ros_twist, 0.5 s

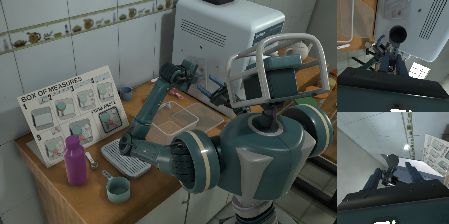R 480 -70 272, 38 75 55, 43 38 -82, 68. L 446 -4 327, 42 -79 -46, 19 -42 89, 18. Base. Camera -498 576 956, 72 -35 -59, -40 -92 6

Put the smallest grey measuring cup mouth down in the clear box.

right_twist: {linear: {x: 0.014, y: 0.026, z: 0.015}, angular: {x: 0.02, y: 0.00, z: -0.02}}
right_gripper: {position: 0.068}
left_twist: {linear: {x: -0.001, y: -0.001, z: 0.000}, angular: {x: 0.00, y: 0.00, z: 0.00}}
left_gripper: {position: 0.009}
cmd_vel: {linear: {x: 0.000, y: 0.000}, angular: {z: 0.000}}
